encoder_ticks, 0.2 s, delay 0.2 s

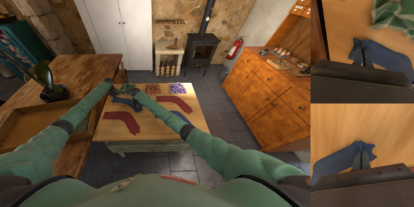R joints 36 0 -52 74 28 -96 104, 752 159 794, 1 0 -100, -81 -59 0, 3. L joints 40 34 -40 67 48 -86 17, 879 413 794, 0 0 -100, 1 -100 0, 6. Torso joints 855. Base. Head 0 50. Camera 141 5 1609, 64 0 -77, 0 -100 0
2460,2050,1452,2889,2361,952,3232,3,2498,2433,1588,2812,2591,1066,2238,6,855,0,0,2048,2047,2616

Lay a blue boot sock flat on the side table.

2465,2048,1455,2893,2363,941,3233,1,2497,2437,1591,2832,2591,1055,2249,8,855,0,0,2048,2047,2616
